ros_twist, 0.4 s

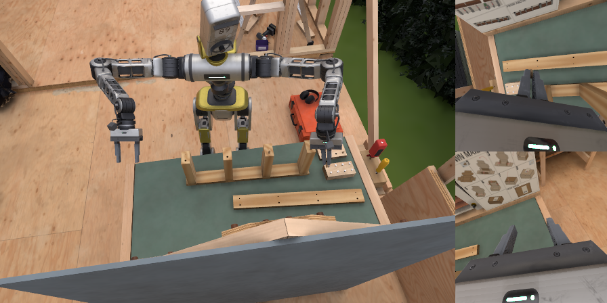R 532 -332 342, 78 0 -62, 0 -100 0, 62. L 523 441 317, 39 18 -90, -22 -93 -28, 6. Base. Camera 1089 111 1317, -52 -5 -85, -3 100 -4

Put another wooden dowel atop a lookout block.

right_twist: {linear: {x: 0.002, y: 0.002, z: 0.000}, angular: {x: 0.00, y: 0.00, z: 0.00}}
right_gripper: {position: 0.062}
left_twist: {linear: {x: -0.002, y: 0.001, z: 0.000}, angular: {x: 0.00, y: 0.00, z: 0.00}}
left_gripper: {position: 0.000}
cmd_vel: {linear: {x: 0.000, y: 0.000}, angular: {z: -0.224}}
